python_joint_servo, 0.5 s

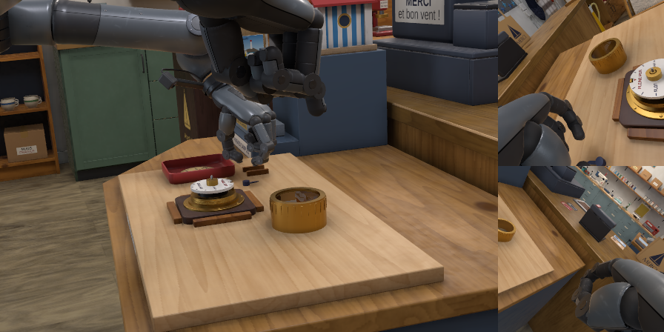R joints 59 87 -28 109 -87 74 -161, 516 -193 1085, 8 3 -100, 92 37 8, 0, tips 35 77 95, 30 110 120, 6 40 65, -13 38 60. L joints 86 83 -92 78 137 -54 -52, 634 389 896, 1 -4 -100, -65 76 -3, 14, tips 18 -25 107, 26 -67 109, 6 -44 74, -13 -40 66. Torso joints 538. Camera 383 -698 1195, 22 94 -26, 97 -24 -7
right.servo_j([1.037, 1.527, -0.486, 1.909, -1.514, 1.292, -2.816])
right.gripper.move(0.000)
right.move_thumb(0.035, 0.077, 0.095)
right.move_index(0.030, 0.110, 0.120)
right.move_middle(0.006, 0.040, 0.065)
right.move_ring(-0.013, 0.038, 0.060)
left.servo_j([1.499, 1.449, -1.603, 1.354, 2.397, -0.942, -0.910])
left.gripper.move(0.014)
left.move_thumb(0.018, -0.025, 0.107)
left.move_index(0.026, -0.067, 0.109)
left.move_middle(0.006, -0.044, 0.074)
left.move_ring(-0.013, -0.040, 0.066)
torso.move(0.538)

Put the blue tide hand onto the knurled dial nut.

right.move_ring(-0.013, 0.037, 0.060)
left.servo_j([1.486, 1.456, -1.612, 1.382, 2.384, -0.893, -0.887])
left.move_index(0.026, -0.066, 0.108)
left.move_ring(-0.013, -0.040, 0.065)
